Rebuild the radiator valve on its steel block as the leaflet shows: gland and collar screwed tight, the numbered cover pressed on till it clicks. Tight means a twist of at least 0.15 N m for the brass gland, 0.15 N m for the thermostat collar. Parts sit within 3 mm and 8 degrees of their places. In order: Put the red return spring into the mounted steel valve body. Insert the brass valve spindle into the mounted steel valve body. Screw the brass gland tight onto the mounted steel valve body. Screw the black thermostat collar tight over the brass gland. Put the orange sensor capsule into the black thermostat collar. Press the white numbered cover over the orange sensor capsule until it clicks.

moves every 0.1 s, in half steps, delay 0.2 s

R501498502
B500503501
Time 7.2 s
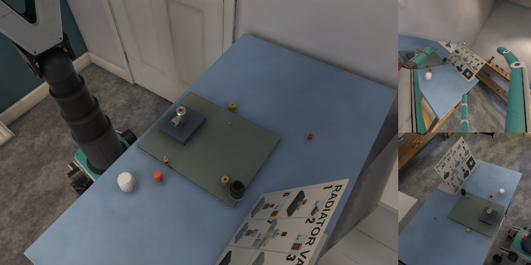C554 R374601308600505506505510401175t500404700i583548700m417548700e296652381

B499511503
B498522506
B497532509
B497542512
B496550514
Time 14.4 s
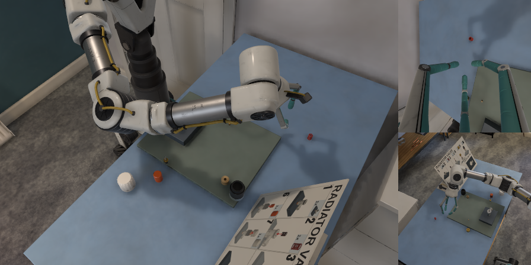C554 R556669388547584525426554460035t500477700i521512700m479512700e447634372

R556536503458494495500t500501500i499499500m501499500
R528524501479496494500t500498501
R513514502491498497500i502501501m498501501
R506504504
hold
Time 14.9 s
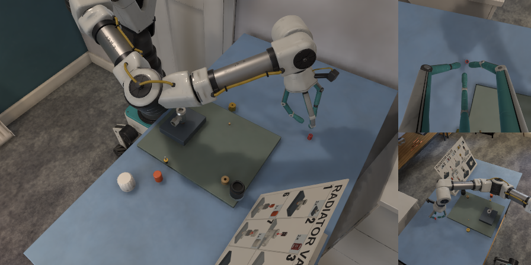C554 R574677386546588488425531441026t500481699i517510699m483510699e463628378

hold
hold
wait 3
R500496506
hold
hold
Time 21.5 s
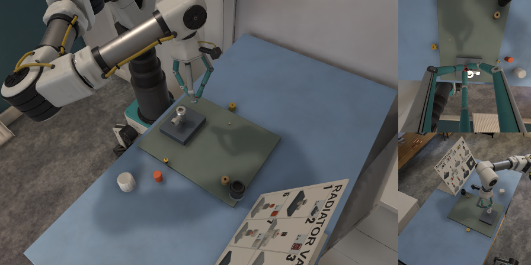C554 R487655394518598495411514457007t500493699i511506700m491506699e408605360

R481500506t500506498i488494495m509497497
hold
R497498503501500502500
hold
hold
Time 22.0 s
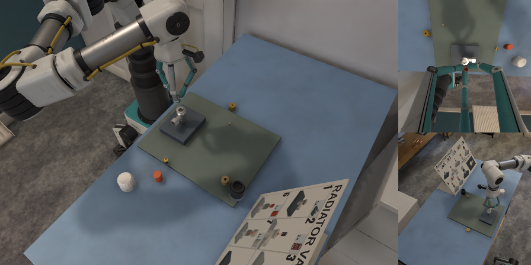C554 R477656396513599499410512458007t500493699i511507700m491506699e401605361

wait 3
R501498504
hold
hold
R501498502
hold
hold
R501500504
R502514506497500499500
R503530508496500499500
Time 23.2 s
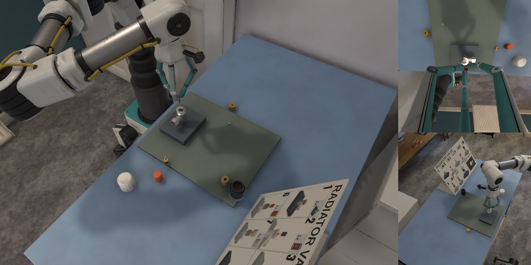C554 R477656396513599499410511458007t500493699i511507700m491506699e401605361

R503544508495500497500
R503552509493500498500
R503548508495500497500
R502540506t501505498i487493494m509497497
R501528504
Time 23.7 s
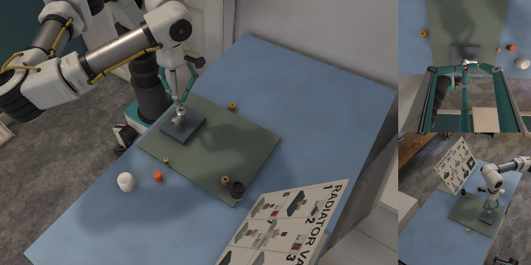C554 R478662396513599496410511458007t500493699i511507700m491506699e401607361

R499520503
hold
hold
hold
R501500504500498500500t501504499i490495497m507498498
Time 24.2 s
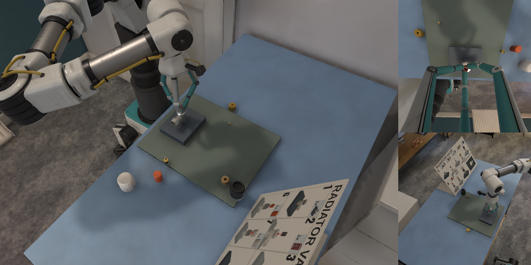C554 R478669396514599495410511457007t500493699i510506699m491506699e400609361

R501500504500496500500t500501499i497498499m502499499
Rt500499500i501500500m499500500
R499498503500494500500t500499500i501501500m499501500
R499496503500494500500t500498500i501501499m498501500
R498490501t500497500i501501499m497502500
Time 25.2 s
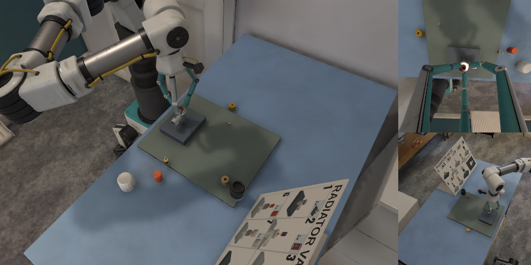C554 R477666394516598493411512457026t500482700i518511699m484510700e398608361

R444516394482582472500
R447526397487580475500
R453530408491568480500
R464528430494550483500
R474522452496532489500
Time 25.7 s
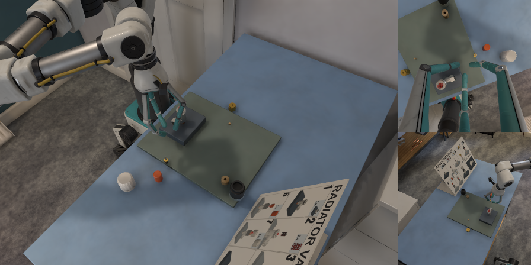C554 R468667373525593471403526501028t500480699i518510699m482510699e376606367

R485514473
hold
R499500496497502499500
hold
hold
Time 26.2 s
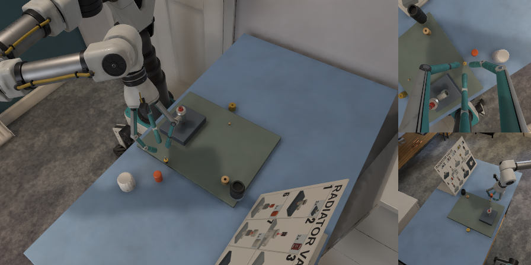C554 R464671364524590465407532518028t500480699i518510699m482510699e366605372

R499498504
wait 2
R504506499508500504500i499500500m501499500
R506516494518500509500t500505499i494497498m507496498
R511528488529500518500t500501500i499499500m502499500
R513538483537500522500t500502500i498499500m502499500
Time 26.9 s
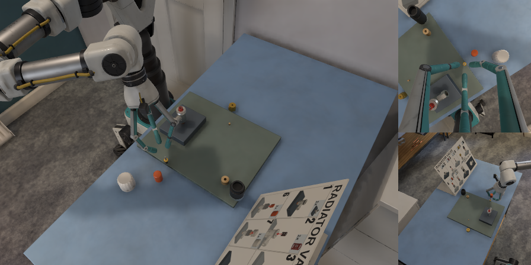C554 R464672364524590465407532518028t500480699i517510699m482510699e366605372

R514546485537500522500t500505498i494496498m506496498
R513550487531500517500t500500501i501501501m499501501e542512482
R506544494521500512500t500498501m497502501e528508489
R503534497
R500520500
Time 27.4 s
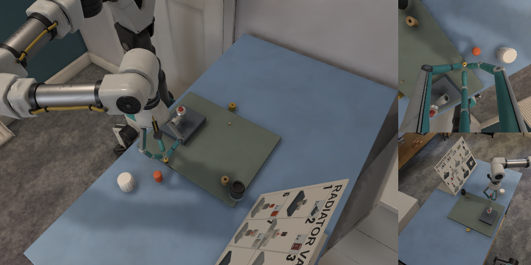C554 R465681363512598487404515524014t500485698i511506698m489506698e375608367

hold
R501502502
hold
hold
hold
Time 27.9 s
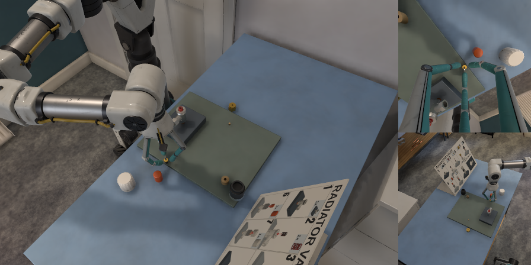C554 R465685363509599491404511524023t500482699i516509700m484509699e377609367

R499498503
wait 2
Rt500505500i495497500m504497500
hold
Rt500505500i495497500m504498500
Rt500505500i495497500m504498500
Rm504498500
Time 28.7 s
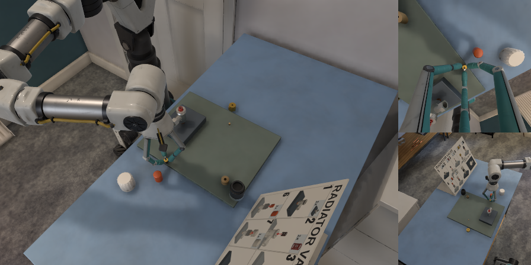C554 R465686363509599491404511524014t500486699i511507700m488507699e377609367

Rt500502499i497498499m503498499
Rt500506498i492495497m508495497
Rt500501500i498499499m502499499
Rt500504499i494497498m505497498
Rt500508497i490494496m510494496
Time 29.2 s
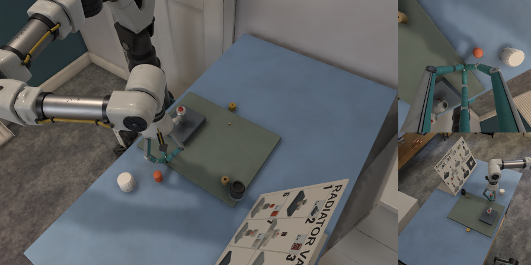C554 R465686363509599491404511524001t500492698i505503699m493504698e377609367

Rt500509496i488493495m512493495
Rt500508497i490494496m511494496
Rm510494496
Rt500507498
R501494502i491495496
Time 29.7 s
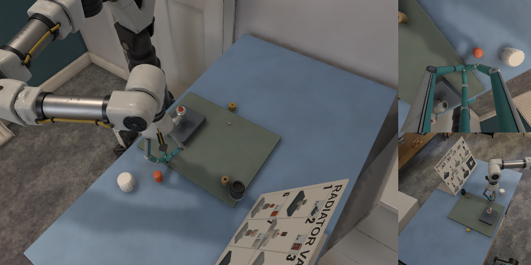C554 R465686363509599491404511524000t500493698i504503698m494504698e377609367

R499480504m509494496
R501458508497498499500t500506498i492495497
R502430518490494495500i493495497m508495497
R507404534484488490500i493496497
R515388558482482489500t500505498i493496497m507495497
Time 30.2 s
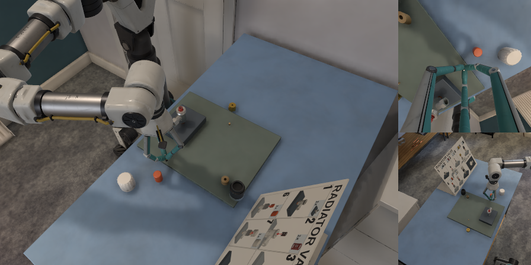C554 R465682363510599490404512524000t500493698i504503699m494503698e377609367

R523384581484478490500
R534394603492474496500i494496497
R540408615503474503500m507496497
R543430616512476511500
R541452611518480515500t500506498i493496497m508495497e606494476
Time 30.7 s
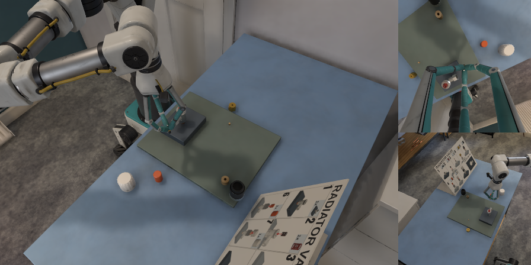C554 R470661376518597483402519509000t500493698i504502698m494503698e380605366

R531474589515486514500t500507498i492495497e585494484
R521488565
R513496538m509494496
R507498521503498501500t500506498i493496497m508495497
Rt500505498i494496497m507495497
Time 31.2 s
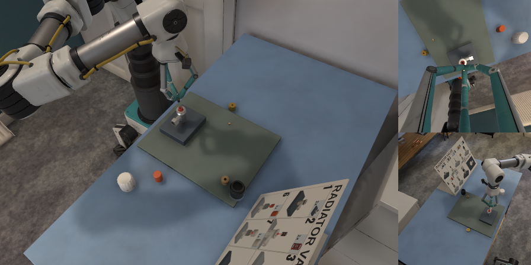C554 R477653395511599493401511499000t500493698i504502699m494503699e400604361

Rt500504499i495497498m506496498
R499498504i496497498m505496498
hold
hold
R499514503t500503499i497498499m504497498
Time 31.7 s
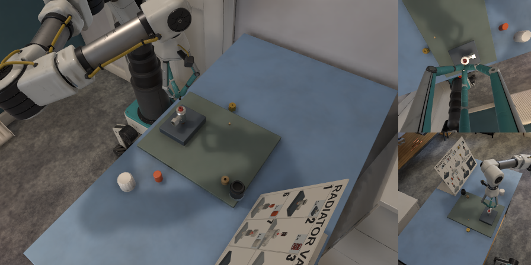C554 R477654396511599494401511499001t500492699i504502699m493503699e402604361

R498530501
R498542501i498498499
R498544501m503497499
R499540503
R499534503
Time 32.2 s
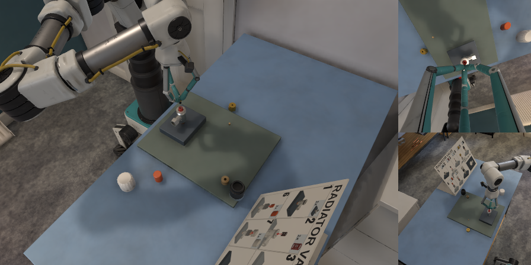C554 R477658396511599494401511499001t500492699i505503699m493503699e401605361

R499526503
R499520503
hold
hold
Rt500502499i498499499m504498498
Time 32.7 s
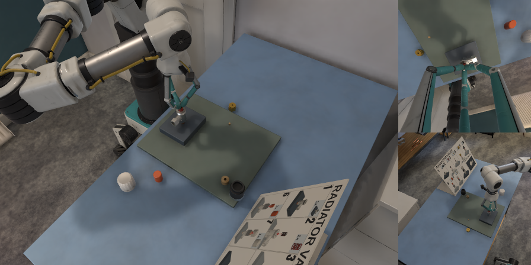C554 R477665396511599494401511499001t500492699i505503699m493503699e399608361

hold
hold
Rt500505499i495497498m505496498
Rt500502499i497498499m503498499
R501498504500498500500t500499500i501500500m500500501
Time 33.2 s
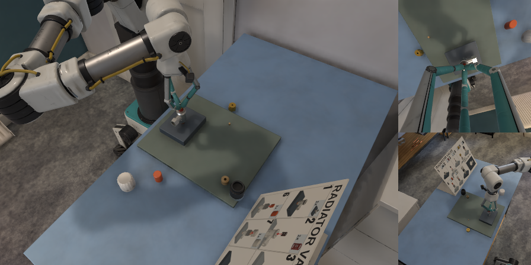C554 R477665396511599494401511499001t500492699i505503699m494503698e399608361

R501498504500496500500i501501500m499501500
R501498504500494500500t500498500i502501500m499501500
R501496502500492500500t500498500i502501500m498501499
R499492503t500497500i503502500m497501500
R502480506499494498500t500491500i509505500m492505500
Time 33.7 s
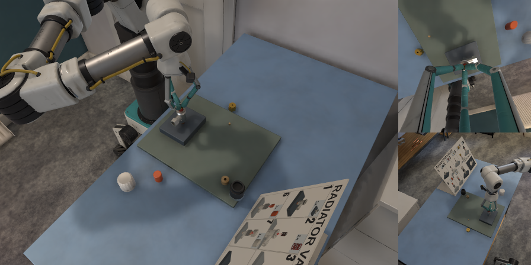C554 R477666396511599494401511496004t500490699i506504699m492504699e399608361

R509464508497494497500t500486501i514508501m488507501
R530458522492486490500t500488501i512507501m489507501
R560468541482472478500i507504500
R588488562477458470500i503502500m497502500
R606508572475444470500t500499500e585500497
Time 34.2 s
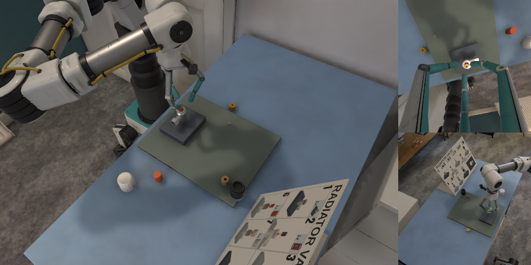C554 R480661397515599493402514490035t500475700i521512700m479512699e401607361

R616530576477434476500
R617550573482430483500
R608566565484434489500
R590574556486444490500
R567570543489458491500
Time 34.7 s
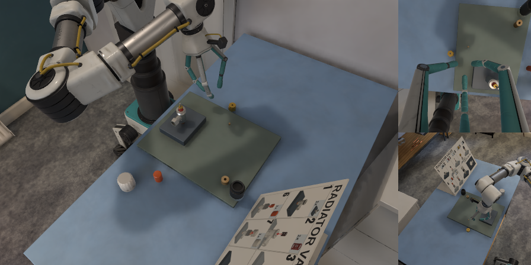C554 R504665410535593489418525449039t500474700i523513700m478513699e421608361

R544556530491474492500
R525536519494486496500
R512520511497492497500
hold
hold
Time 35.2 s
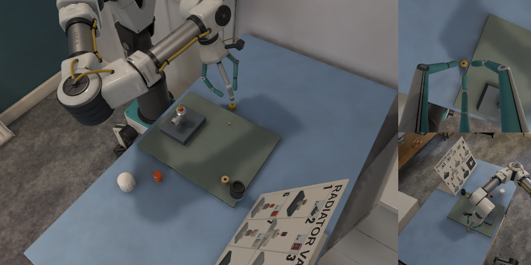C554 R517677416541591492434524429039t500474700i523513700m478513699e433614363

hold
hold
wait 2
R504506501503500509500t500503499i497498499m502498499
R510514499506500519500t500507498i492495498m508495498
R518526496513500532500t500501500i498499500m502499500
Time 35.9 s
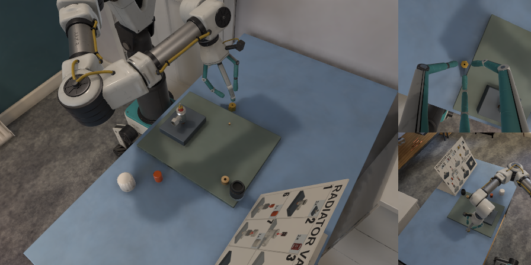C554 R517677417542590492435524428039t500474700i523513700m478513699e433615363

R524534496516500541500t500504499i495497499m505497499
R522542497516500541500t500498501i503502501m497502501
R520546498512500536500
R510544499508500523500
R504536501
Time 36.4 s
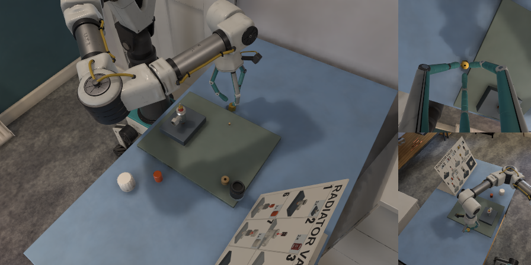C554 R519685416520598501430514430029t500478699i518510699m482510699e442617366

R500524500
hold
hold
hold
hold
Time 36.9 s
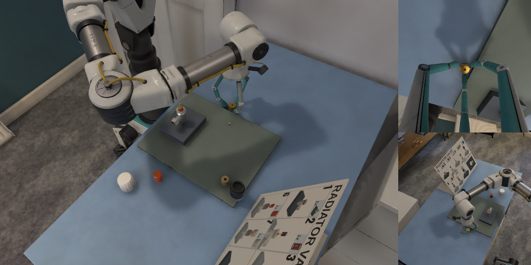C554 R519691416512599503429511430033t500477699i520512699m480512699e446621368

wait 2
Rt500504500i496498500m503498500
hold
Rt500504500i496498500m503498500
Rt500504500i496498500m503498500
Rt500504500i496498500m503498500
Rt500504500i496498500m504498500
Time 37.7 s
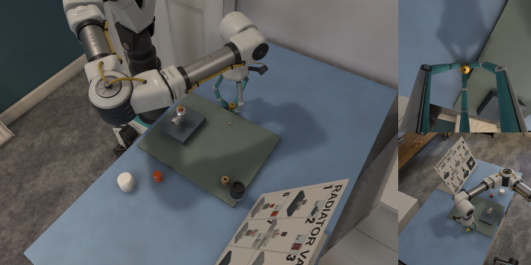C554 R519691416512599503429511430025t500481699i516509699m483510699e446621368

Rt500501500i499499500m501500500
Rt500505499i494496498m506497498
Rt500509497i488493496m512493496
Rt500511496i486492494m514492495
R500498506
R503496509t500509497
R507496515
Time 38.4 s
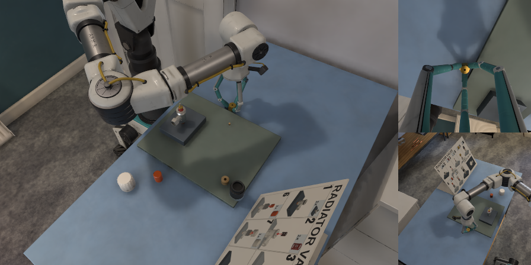C554 R519691416512599503429511430019t500485699i513508699m485509699e446621368

R510496518
R513498519
R510498518
R506498513
hold
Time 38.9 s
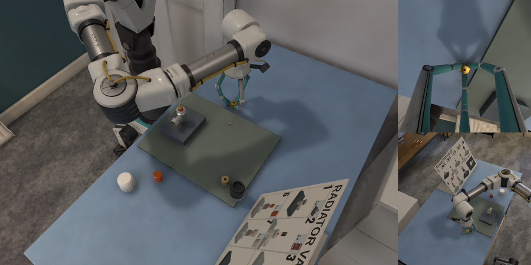C554 R521691418512599503429511430019t500485699i513508699m485509699e448621369

R502498506
hold
hold
hold
Rt500507498i490494497m510494497
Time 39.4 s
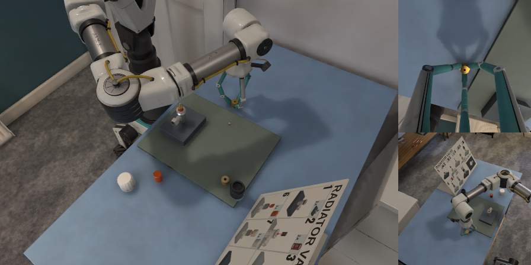C554 R522691420512599503429511430019t500485699i513508699m485509699e450621370

Rt500502499i497498499m504498499
Rt500499500i501500500m499500500
Rt500499500i501501500m499501500
Rt500498500i501501500m498501500
Rt500498500i502501500m498501500
Rt500494500i505503500m496503500
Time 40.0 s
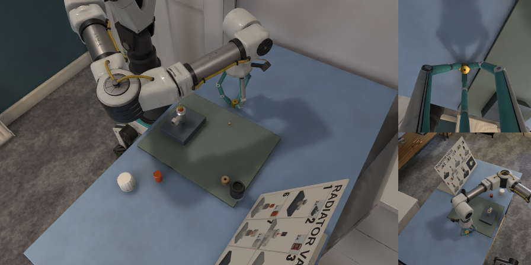C554 R522691420512599503429511430022t500483699i515509699m483509700e450621370

Rt500492500i507504500m495503500
hold
Ri503501500
hold
R499500503
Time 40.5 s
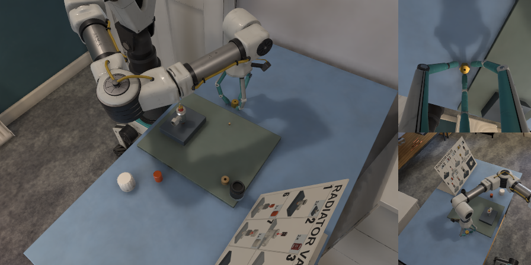C554 R522691420512599503429511430038t500475699i522513700m478513700e450621370

R499504503
hold
R499504503
hold
hold
hold
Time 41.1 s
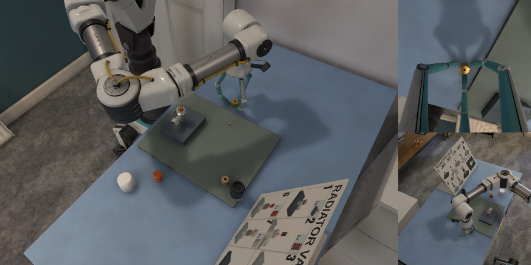C554 R522692420512599503429511430039t500474699i523513700m478513700e449622370

Rt500502500i497499500m503498500
Rt500504500i496497500m505497500
Ri496497500
Rt500504500i496497500m505497500
Rt500504500i495498500m505497500
Rt500504500i495498500m505497500
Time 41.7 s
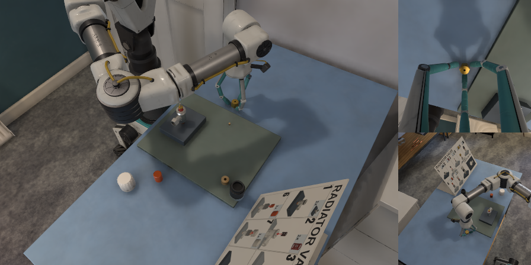C554 R522692420512599503429511430030t500478699i519511700m482510700e449622370

Rt500504501i495498500m505497500
Rt500504501i499500500m501500500
Rt500504498i493496497m508496497
Rt500514494i480488491m521488491
Rt500523490i468481484m532481484
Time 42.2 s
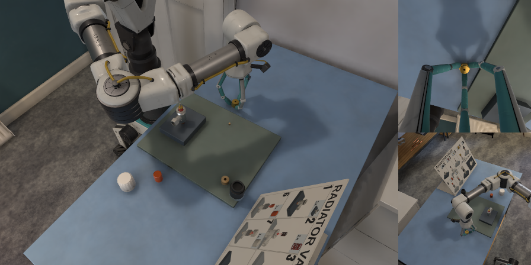C554 R522692420512599503429511430021t500482700i515509700m486508700e449622370

Rt500526490i466481483m534480482
R499494503t500525490i466481483
R499482503m534480482
R499466503499498498500
R494442502498482494500t500524491
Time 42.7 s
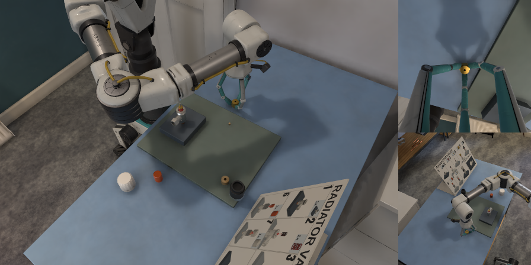C554 R522692420512599503429511430017t500485698i513508699m487507699e449622370

R487424498495462491500
R472412492488438483500
R460406488482420477500e433444469
R448412482477408476500e416444469
R440420478475402481500
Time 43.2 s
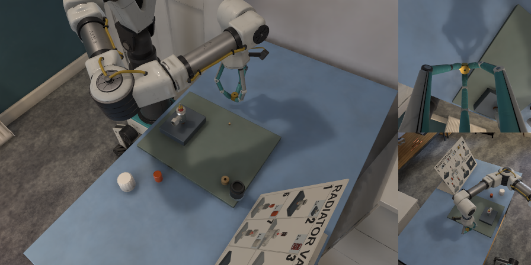C554 R521681419517599503443512419017t500485698i513508699m488508699e447616368

R439430474473398490500
R438436472473396501500
R435442469473396509500
R434446467473396515500
R432452466477396518500
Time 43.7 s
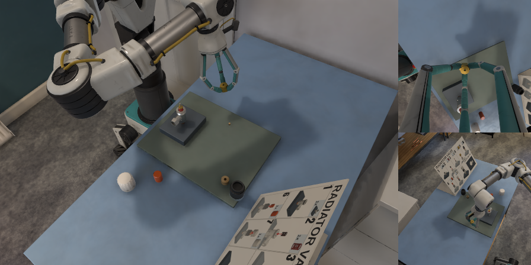C554 R512665414527596502509500400017t500485698i513508699m488508699e430606362

R431454464482396523500
R427460459491396530500
R424464456499398534500
R422472454504404532500e429492500
R420480457508414529500e431500502
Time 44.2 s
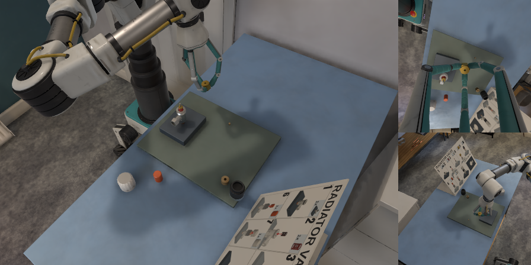C554 R497656407513599503573493433017t500485698i513508699m488507699e416602361

R431488464507434521500e431502502
R448496475504454513500
R468500485502474506500
R484500495501486502500
hold
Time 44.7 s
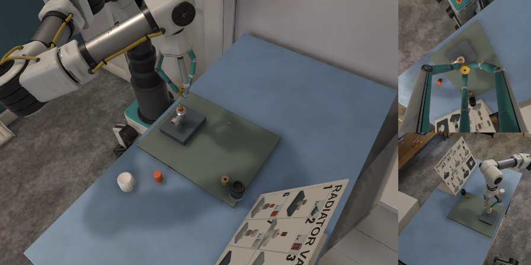C554 R481652400492599508598510481017t500485698i513508699m488507699e403601361

hold
hold
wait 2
R499514503498496501500
R498530501500490500500t500523491i465481483m535481482
R498542501500488500500
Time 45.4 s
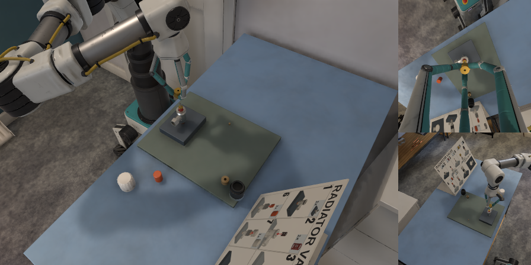C554 R479653399490599508599511488017t500485698i513508699m488507699e401602361

R498544501500490500500
R499540503
R499534504
R501530504
R499528503
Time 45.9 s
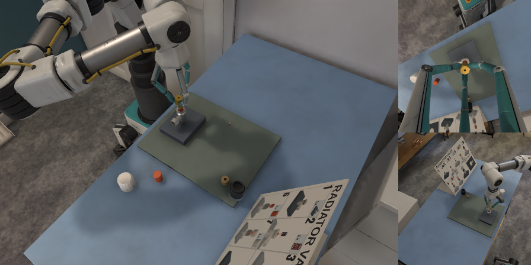C554 R478661398489599507599511494017t500485698i513508699m488508699e399604361

R499524503
R501518502
hold
hold
hold
